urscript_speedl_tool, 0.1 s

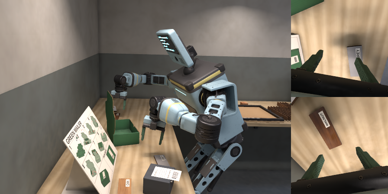R -193 530 1709, -7 100 -4, 97 6 -22, 85. L 46 530 1144, -13 99 4, 97 14 -21, 85. Base. Camera 631, 1 25 97, 100 -3 0

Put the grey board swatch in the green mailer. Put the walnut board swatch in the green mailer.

speedl(in_tool([0.205, -0.074, 0.004, -0.18, 0.25, -0.71]), a=5) # right
rq_move(60) # right
speedl(in_tool([-0.168, 0.155, -0.021, -0.20, 0.40, -0.91]), a=5) # left
rq_move(60) # left
set_base([0.000, 0.000, 0.00])
